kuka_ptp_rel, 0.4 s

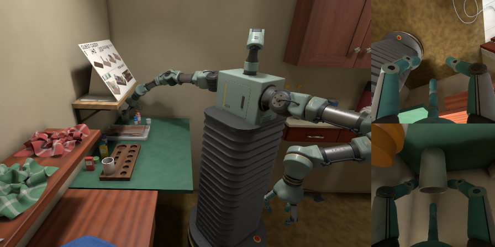R joints 70 80 -115 40 141 -22 -68, 382 -884 890, 48 -46 -75, 87 36 33, 66, tips 0 -42 146, 35 20 147, -35 20 146. L joints 25 96 -53 138 95 -80 -50, 245 415 905, 0 0 -100, 50 87 0, 60, tips 0 38 146, 33 -19 146, -33 -19 146. Torso joints 410. Base. Camera 857 648 1511, -52 -74 -43, -82 57 4

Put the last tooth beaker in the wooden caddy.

R: GRIP(57.5)
R: SET_thumb({thumb_x 0.0, thumb_y 4.3, thumb_z -0.6})
R: SET_index({index_x -5.8, index_y -3.6, index_z -1.0})
R: SET_middle({middle_x 6.0, middle_y -3.3, middle_z -0.7})
L: GRIP(59.8)
